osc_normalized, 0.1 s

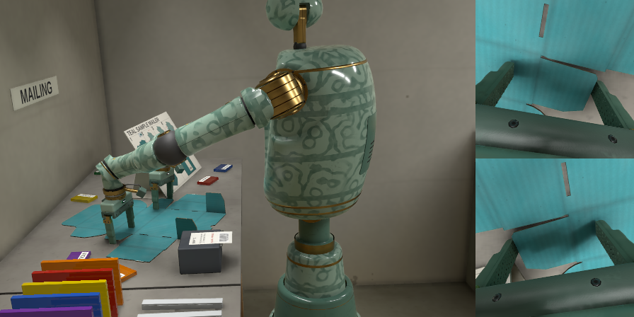R 569 -80 18, 1 7 -100, 0 100 7, 100. L 572 197 18, -2 -7 -100, 1 100 -7, 100. Base. Camera -268 1458 634, 32 -91 -26, -95 -32 -5

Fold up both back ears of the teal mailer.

[0.000, 0.014, 0.001, 0.000, 0.000, 0.000, -0.83, 0.002, -0.017, 0.002, 0.000, 0.000, 0.000, -0.82, 0.000, 0.000, 0.000]
